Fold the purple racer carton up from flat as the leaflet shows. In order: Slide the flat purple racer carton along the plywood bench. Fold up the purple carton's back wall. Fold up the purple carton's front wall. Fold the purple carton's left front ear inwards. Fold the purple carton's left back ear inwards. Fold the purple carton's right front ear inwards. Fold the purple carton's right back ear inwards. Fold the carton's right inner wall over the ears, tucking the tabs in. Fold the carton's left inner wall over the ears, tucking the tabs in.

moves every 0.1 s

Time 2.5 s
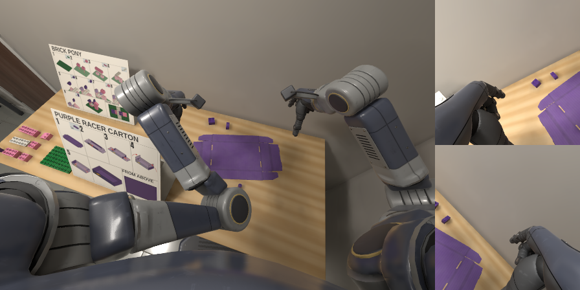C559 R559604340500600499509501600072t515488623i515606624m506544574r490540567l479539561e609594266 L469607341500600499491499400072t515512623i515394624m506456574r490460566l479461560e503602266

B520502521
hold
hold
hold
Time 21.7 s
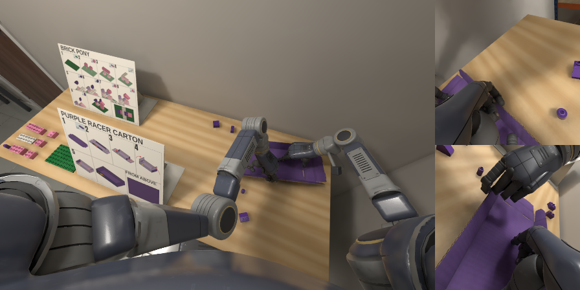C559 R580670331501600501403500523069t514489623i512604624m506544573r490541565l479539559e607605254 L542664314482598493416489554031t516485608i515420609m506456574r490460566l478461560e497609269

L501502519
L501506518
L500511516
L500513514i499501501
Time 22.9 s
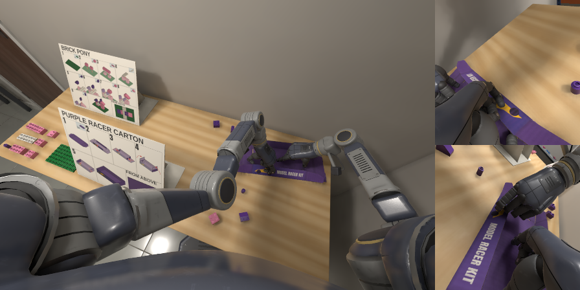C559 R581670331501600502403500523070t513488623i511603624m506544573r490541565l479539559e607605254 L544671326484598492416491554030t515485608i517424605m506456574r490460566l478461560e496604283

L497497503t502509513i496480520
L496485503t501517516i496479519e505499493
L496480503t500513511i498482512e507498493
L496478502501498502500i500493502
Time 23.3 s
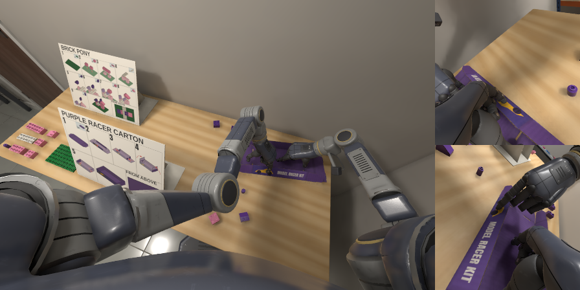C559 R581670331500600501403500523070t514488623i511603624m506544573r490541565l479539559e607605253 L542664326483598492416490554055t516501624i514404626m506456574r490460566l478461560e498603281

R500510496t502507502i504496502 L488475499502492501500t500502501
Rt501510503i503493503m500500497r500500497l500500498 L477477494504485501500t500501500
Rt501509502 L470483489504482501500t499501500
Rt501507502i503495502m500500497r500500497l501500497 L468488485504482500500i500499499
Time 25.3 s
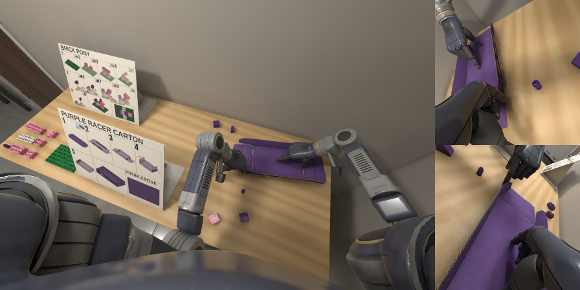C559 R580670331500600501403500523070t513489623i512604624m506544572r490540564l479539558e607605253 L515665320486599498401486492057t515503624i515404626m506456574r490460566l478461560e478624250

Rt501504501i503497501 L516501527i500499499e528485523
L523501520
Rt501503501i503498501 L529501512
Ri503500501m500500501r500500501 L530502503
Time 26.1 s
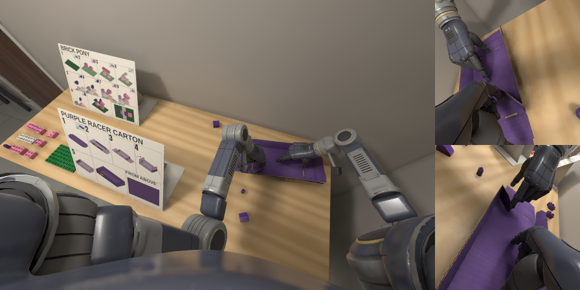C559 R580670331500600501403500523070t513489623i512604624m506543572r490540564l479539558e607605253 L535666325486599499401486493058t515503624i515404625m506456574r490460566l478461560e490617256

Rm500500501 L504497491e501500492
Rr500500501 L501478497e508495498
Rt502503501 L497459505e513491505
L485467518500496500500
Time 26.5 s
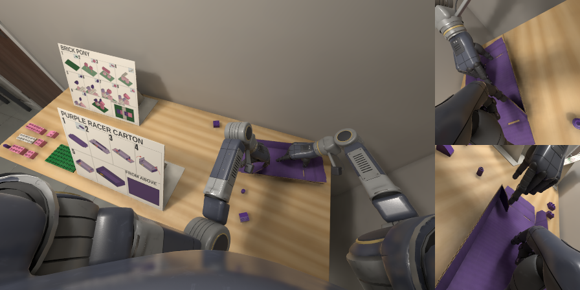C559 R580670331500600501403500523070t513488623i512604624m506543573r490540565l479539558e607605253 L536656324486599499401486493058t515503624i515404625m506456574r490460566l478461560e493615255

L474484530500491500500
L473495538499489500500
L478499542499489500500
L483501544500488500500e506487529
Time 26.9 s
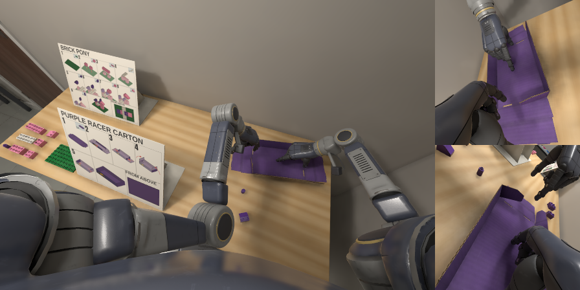C559 R581670331500600501403500523071t514488623i512604624m506543573r490540565l479539558e607605253 L526652337487599497403486480058t515503624i515404625m506456574r490460566l478461560e495612266

L488503544501488500500e506485529
L493505540501489500500
L496508534501490500500
L499522520501493500500
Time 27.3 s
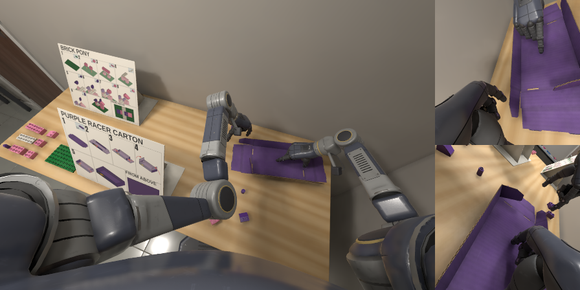C559 R580670331500600501403500523071t514488623i512604624m506543573r490540565l479539558e607605253 L522655357488599494409486462058t515503624i515404625m506456574r490460566l478461560e496606278

L500533502
L497526483
L497511471e497515472
L501503467
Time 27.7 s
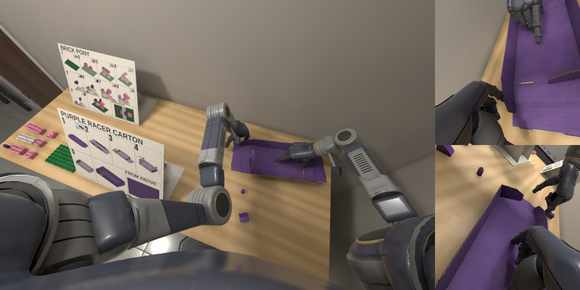C559 R581670330500600501403500523071t514488623i512604624m506543573r490540565l479539558e607605253 L521664352488599495410487459058t515503624i515403625m506456574r490460566l478461560e493611272

L508501469i500501501
L517502474
L524502479
L528502488
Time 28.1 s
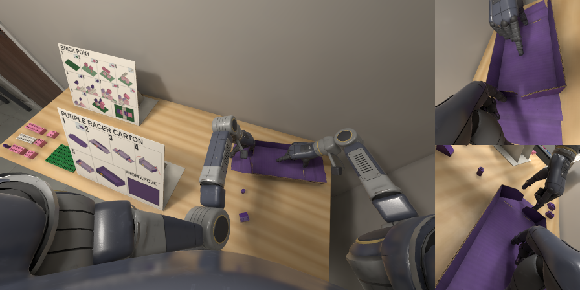C559 R581670331500600501403500523071t513488623i512604624m506543573r490540565l479539558e607605253 L527665341488599495410487459057t515503624i515404626m506456574r490460566l478461560e492615262

L530502496
L526501505
L520500510e512487513
L513500510
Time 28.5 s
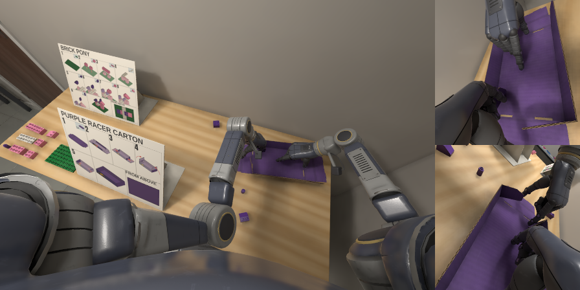C559 R580670331500600501403500523071t514488623i512604624m506543573r490540565l479539558e607605253 L538666341487599495410486460057t515503624i515405626m506456574r490460566l478461560e496611265

L508496507500500500500t500497500i500502500
L502477502t500496500m500500499
R500507496i503499501 L498460497500501500500t500486501i500512501m500500497r500500498l501499498
R500492496t501502501m500500501r500500501l500500501 L503470494500505498500t501475500i501523500r500500497l501500497
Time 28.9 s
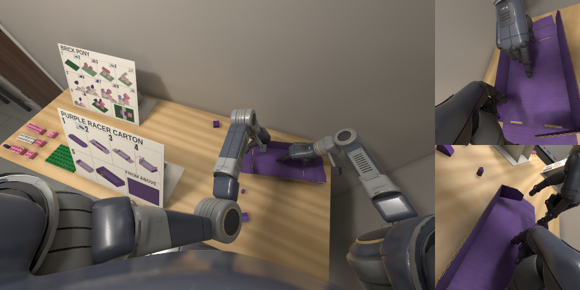C559 R580670330501600501403500523070t513488623i512605624m506543573r490540565l479539558e607605253 L540657343487599495409486460049t515497625i515409626m506456573r490460565l479461559e499608266

R500473496t501500500i503500500 L510489492501509497500t501475499i501524499m500500497r500500497l501500497
R504456498t501498500i501501500m500500501e514484497 L516498489501511497500t500511499i500489499m500500502r500500502l500500502
R511452496t500507501i500497501 L520501486500511496500i499480499r500500502l500500502
R521468488499501498500t500509501i500495500 L522505487501511496500m500500503r500500502e504495500
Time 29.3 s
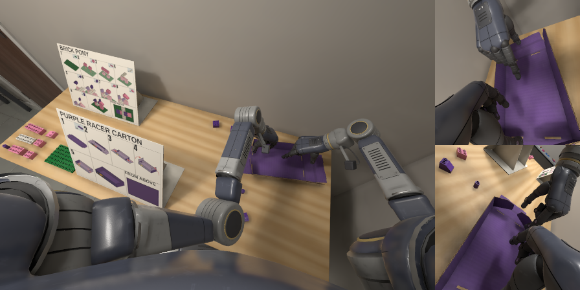C559 R583655329500600500402500522069t515489623i515603625m506543574r490540566l478539559e611599250 L547654338492600497404491474043t515492625i515413626m506456573r490460565l479461559e499607265

R530487481499503497500t500507501i500495501 L522510489501511496500r500500501l500500501
R534497477499503497500i500496500 L519516491501511496500
R533499474499503497500 L513521493501510496500
R529500472498503496500e503495475 L506522496501510496500
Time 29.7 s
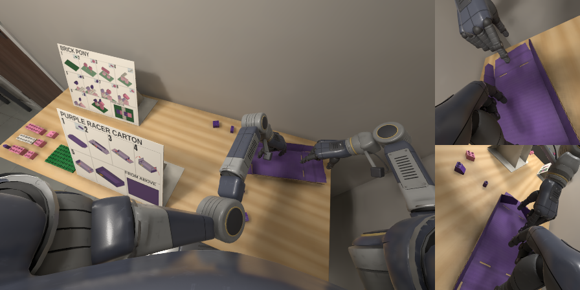C559 R597651319505600499404505526057t515497625i515596626m506543574r490540566l478539559e613597241 L556661335497600499401497490053t515500624i515407625m506456574r490460566l479461560e499607266

R526502469498504496500e502495474 L501520498501510496500
R524504467499504496500t500503501i500495501e499497472 L499517499500506498500
R521505466499503496500t500501500i500501500 L499515499500502499500
R516505470499503497500i500501500 L500515499
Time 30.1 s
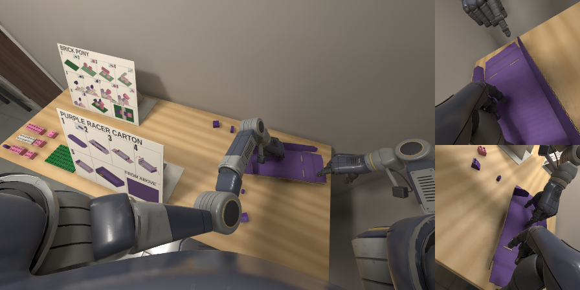C559 R607653307510599497406510531055t515498625i515594626m506543574r490540566l478539559e613596228 L556668335500600500400500500053t515500624i515407625m506456574r490460566l479461560e498607270

R510504476499503497500 L499515499
R504503487 L497515499i500498500
Lt500497500
R500501502499500500500 L497515499i500497500
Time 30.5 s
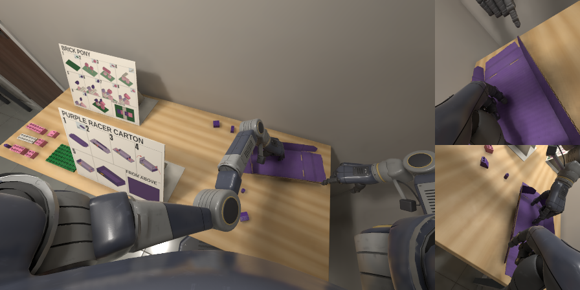C559 R612654300513599496407514534057t515498625i515596626m506543574r490540566l478539559e612597224 L558669336501600501400501500054t516502624i516409625m506456574r490460566l479461560e498607272

Lt499496501i499496500
R501503501
R501519502 Lt498495501i498495500
R502533506
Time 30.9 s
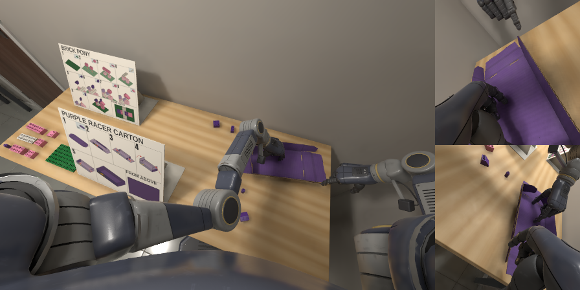C559 R612658300513599495407514534057t515497625i515596626m506543574r490540566l478539559e611598225 L558669336502600500400502500054t516502624i516410626m506456574r490460566l479461560e498607272

R503526518e502505520 Lt498494501i498494499
R503511529499500500500e508498529 Lt499496501i499495499
R499503533e507497530 Lt500492501i500502500m500500499r500500499l500500499
R492501532e504499527 Lt500488501i500508501m500500497r500500497l500500497
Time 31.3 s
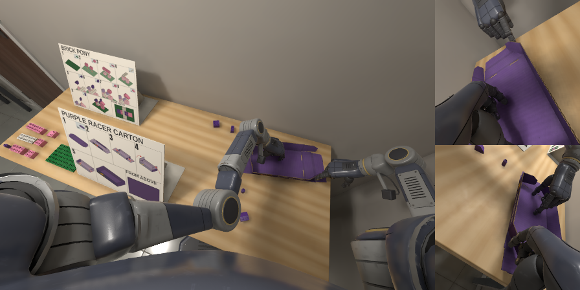C559 R613665308513599494407514534057t515497625i515596626m506543574r490540566l478539559e613599236 L558669336501600500400501500053t516502624i515410626m506456574r490460566l479461560e498607272

R483501527e501501520 Lt500485501i500510501l501500497
R475502521i500501499 Li500509500m500500497r500500497
R471502513 Lt499484501i500510500m500500497r500500497l501499497
R470501504 Lm500500497
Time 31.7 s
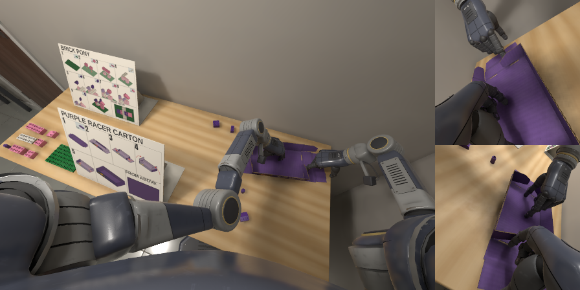C559 R605665318513599494407514534057t515497625i515595625m506543574r490540566l478539559e612600242 L558669336502600500400502500052t516501625i516412626m506456571r490460562l479461557e498607272

R474501496 Lt499487500i500508500m500500497r500500497l500500498
R479500491 Lt499491500i500504500m500500497r500500497l500500498
R485500491 Lt499494500i499502500m500500497r500499498
R492497493e500499491 Lt499497500i499500500m500499498l500499499
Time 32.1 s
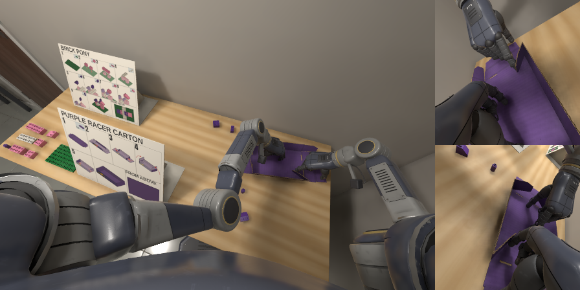C559 R594666316513599495407514534057t515497625i515596625m506543574r490540566l478539559e610603238 L558669336501600500400501500048t516497624i516411626m506456566r491460559l479460553e498607272

R498478498e507490496 Lt499498500i499499500m500500501r499498501l500499501
R505460504500501500500i500500501e512484502 Lt499499500m500500502r499499502l500500502
R520467514500505500500 Lt499500501i499498500m500500503r500500503l500501502
R532485523499509500500 Lm500500503r500501503l501501502
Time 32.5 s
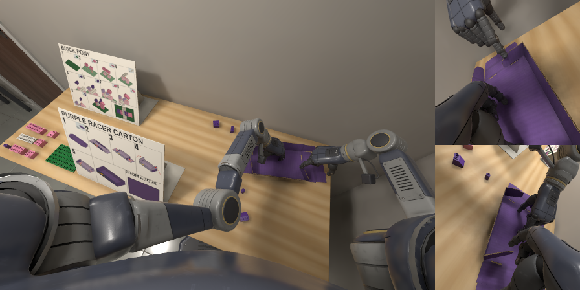C559 R597654318513599495408514537057t515498625i515597626m506543574r490540566l478539559e614598239 L558669336501600500400501500048t516497624i516411626m506456568r490459560l478460555e498607272

R535495531499511500500i500499500 Lt499501500m500500503r500501503l501501502
R532499535500512500500 Li499497500m500500503l500500502
R528502538500512500500e504489532 Lr500500502l500500502
R524504540500511500500 Lt499501500m500500502
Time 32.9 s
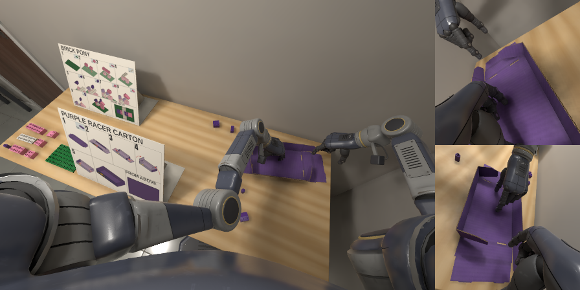C559 R611652332511599491416514552057t515498625i515596626m506543574r490540566l478539559e616593251 L558669336501600500400501500048t516497624i516411626m506456571r490460563l478461557e498607272

R518505539500511499500
R512509534501511499500 Lr500500501
R507522519501507499500
R502534503 Lm500500501l500500501
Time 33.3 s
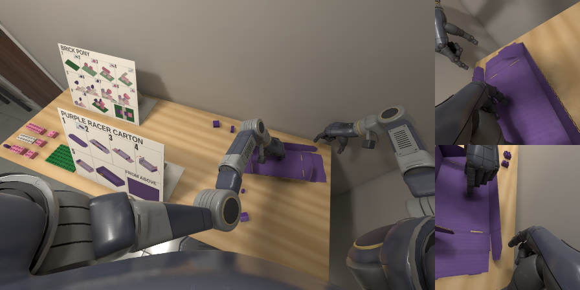C559 R617657345510599490425514564057t515498625i515596626m506543574r490540566l478539559e613592264 L558669336501600500400501500048t516497624i516411626m506456572r490459565l479461558e498607272

R497526485e497512486
R494511472e503510469
R490503469
R484502473
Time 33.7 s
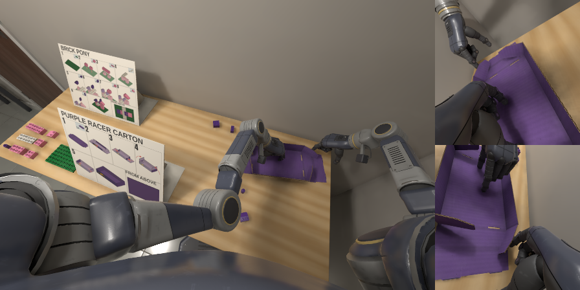C559 R615665336511599491425514564057t515498625i515596625m506543574r490540566l478539559e613597254 L558669336501600500400501500048t516497624i516411626m506456573r490459565l478461559e498607272

R476502480
R470502487
R469502497
R470502506e497503502
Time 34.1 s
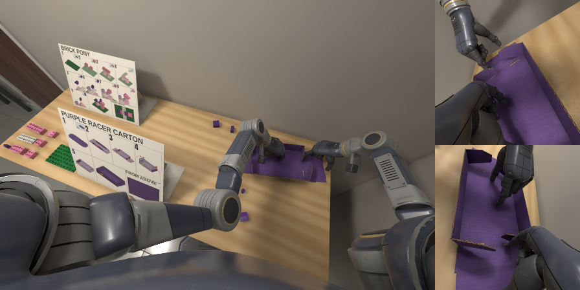C559 R603665330511599491425514564057t515498625i515596626m506543574r490540566l478539559e610602246 L558669336501600500400501500048t516497624i515411626m506456573r490459565l478461559e498607272

R476502512e499500510
R483501515e500500514
R489501514
R495497511t500503500i500497500
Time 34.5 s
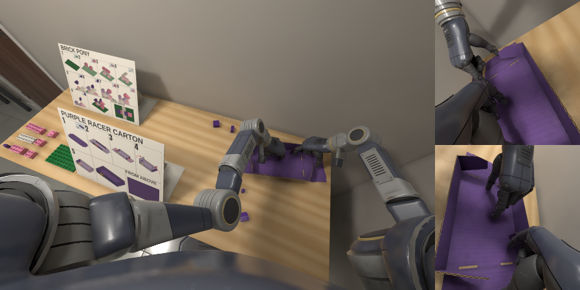C559 R595666334511599490425514564057t515498625i515596626m506543574r490540566l478539559e610602250 L558669336501600500400501500048t516497624i516411626m506456573r490459565l478461559e498607272

R499477504t500508498i500490493
R503460497t500511491i500489490
R514469492503500500500t500512486i501489484
R525487489506501501500t501509485i500497492e503498478
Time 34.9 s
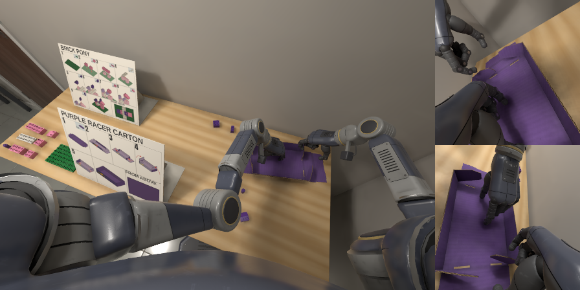C559 R598654334511599492425513564037t515510617i515582615m506543574r490540566l478539559e613599248 L558669336501600500400501500048t516497624i516411626m506456573r490459565l478461559e498607272

R529499488508501502500t500504491i500497493e499502476
R530504489508501501500t500504498i500496498
R527509490508501500500t500501500i500499500
R523515491508501501500t500500499i500500499
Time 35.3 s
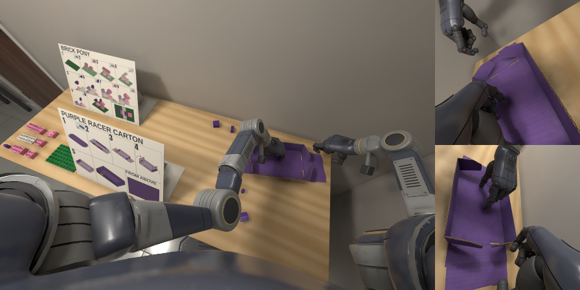C559 R610655330509599505426504567029t515516609i516578609m506543574r490540566l478539559e611601238 L558669336501600500400501500048t516497624i516411626m506456573r490459565l478461559e498607272

R517522493508502501500i500501499
R510526496507502500500
R504524498507501500500
R500518499507501501500
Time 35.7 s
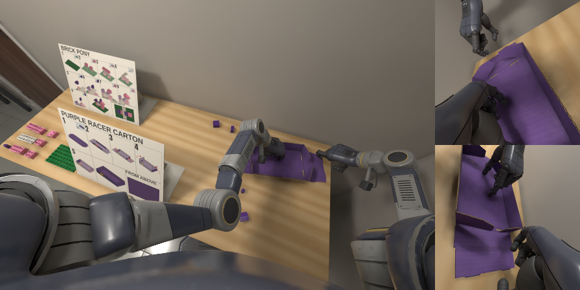C559 R615665328508598516427495568031t515515607i516579608m506543574r490540566l478539559e605608234 L558669336501600500400501500048t516497624i516411626m506456573r490459565l478461559e498607272

R498510500505501500500
hold
hold
hold
hold
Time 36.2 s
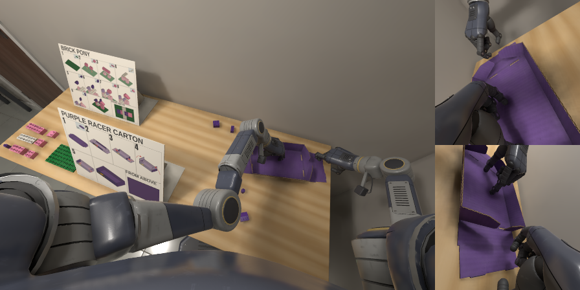C559 R615667328508598521428492569031t515515607i516579608m506543574r490540566l478539559e602610233 L558669336501600500400501500048t516497624i516411626m506456573r490459565l478461559e498607272

hold
R500501502
hold
R500501502
hold
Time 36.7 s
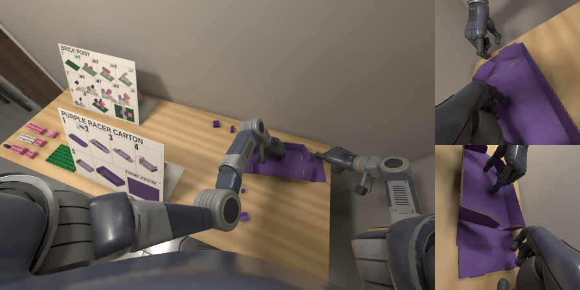C559 R615667328508598520428492569031t515515607i516579608m506543574r490540566l478539559e602610233 L558669336501600500400501500048t516497624i516411626m506456573r490459565l478461559e498607272

hold
R499508499e501500500
R498516498500499501500
R497516499
